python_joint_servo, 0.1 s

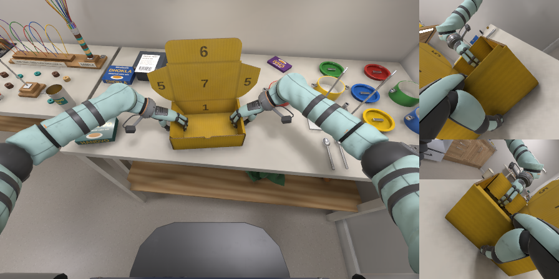R joints 51 39 -44 75 119 -78 -43, 513 -113 17, 0 13 -99, -2 99 13, 5, tips 12 40 103, 18 56 105, 3 58 104. L joints 50 47 -52 84 120 -61 -43, 497 120 15, 1 -18 -98, -11 98 -18, 32, tips 13 -24 104, 18 -68 105, 4 -68 105. Torso joints 258. Base. Head 0 52. Camera 121 -1 551, 53 0 -85, 0 -100 0
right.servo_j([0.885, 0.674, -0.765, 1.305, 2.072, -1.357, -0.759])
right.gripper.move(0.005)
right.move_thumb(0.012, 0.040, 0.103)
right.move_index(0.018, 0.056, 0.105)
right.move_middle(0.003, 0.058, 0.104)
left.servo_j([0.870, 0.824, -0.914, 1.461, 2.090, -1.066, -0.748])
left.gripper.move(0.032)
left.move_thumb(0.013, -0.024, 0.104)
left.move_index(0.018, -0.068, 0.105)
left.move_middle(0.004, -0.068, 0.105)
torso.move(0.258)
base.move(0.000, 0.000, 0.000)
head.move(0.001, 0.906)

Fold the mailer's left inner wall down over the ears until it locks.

right.servo_j([0.874, 0.676, -0.757, 1.294, 2.081, -1.361, -0.781])
right.gripper.move(0.000)
right.move_thumb(0.013, 0.046, 0.100)
right.move_index(0.017, 0.048, 0.103)
right.move_middle(0.004, 0.053, 0.103)
left.servo_j([0.915, 0.839, -0.956, 1.485, 2.041, -1.078, -0.658])
left.gripper.move(0.015)
left.move_thumb(0.013, -0.027, 0.103)
left.move_index(0.017, -0.063, 0.105)
left.move_middle(0.004, -0.065, 0.104)
